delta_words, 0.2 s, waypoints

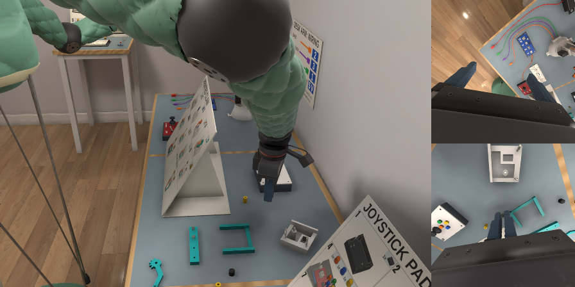R 139 593 786, 0 100 0, -32 0 -95, 7. L -147 384 1672, 1 100 2, 70 1 -71, 110. Base. Camera 1503, 0 49 87, 100 0 0

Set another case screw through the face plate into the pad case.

R right 25 up 1 away 40 ccw 16 close 7 L right 0 B500500500
